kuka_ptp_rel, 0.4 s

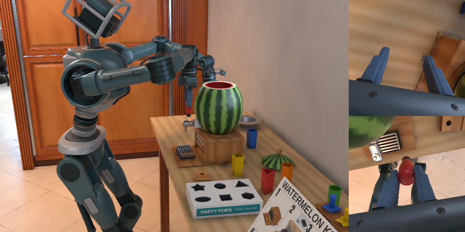R joints 105 20 -92 99 -75 90 -117, 415 -24 287, 0 0 -100, 28 -96 0, 24. L joints 104 54 -112 94 -90 70 -121, 528 308 188, 19 0 -98, 33 -94 7, 54. Torso joints 435. Base. Camera 477 -1533 750, -8 94 -33, 100 8 -1

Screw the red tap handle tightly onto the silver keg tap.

R: PTP_REL {A1 -0.49, A2 -11.21, A3 -0.29, A4 -6.88, A5 0.09, A6 -1.37, A7 -6.99}
R: GRIP(19.8)
L: PTP_REL {A1 0.16, A2 -0.09, A3 0.06, A4 0.03, A5 0.06, A6 0.21, A7 0.09}
SET_torso({t1 -1.3})
